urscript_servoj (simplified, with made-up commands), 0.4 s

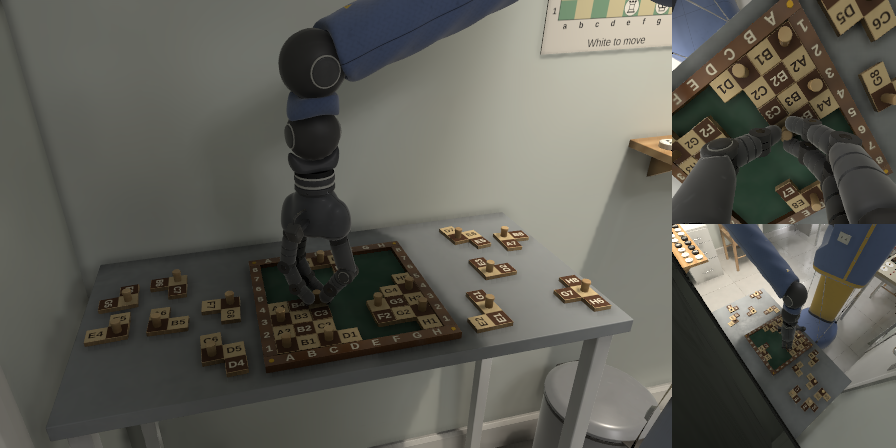R joints 103 25 -114 109 -68 4 141, 703 -58 38, 0 1 -100, 86 51 1, 2, tips 0 -14 176, 15 11 178, -15 9 178. Torso joints 627. Camera 96 300 514, 75 -49 -45, -56 -83 -2
servoj([1.7895, 0.4400, -1.9946, 1.8964, -1.1892, 0.0772, 2.4679])
rq_move(252)
set_thumb([0.000, -0.014, 0.176])
set_index([0.015, 0.011, 0.178])
set_middle([-0.015, 0.009, 0.178])
set_torso([0.627])

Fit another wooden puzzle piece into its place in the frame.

servoj([1.7876, 0.4399, -1.9950, 1.8963, -1.1881, 0.0744, 2.4679])
rq_move(251)
set_thumb([0.000, -0.015, 0.176])
set_index([0.015, 0.013, 0.178])
set_middle([-0.015, 0.012, 0.178])
